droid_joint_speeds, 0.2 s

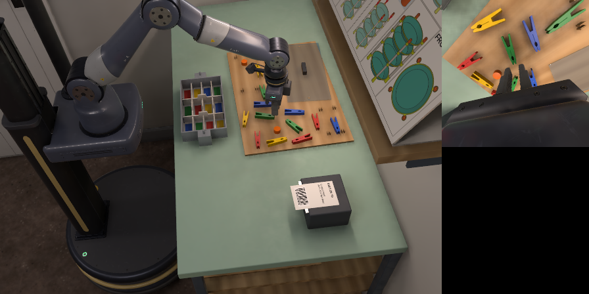R joints 6 53 62 0 64 12, 624 -57 895, 0 0 -100, 31 95 0, 18. Torso joints 494. Base. Camera 458 -1029 1922, -1 63 -77, 99 -8 -8

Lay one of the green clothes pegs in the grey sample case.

[0.02, 0.05, 0.04, 0.04, -0.10, 0.01, 0.84, 0.000, 0.000, 0.000, 0.00]
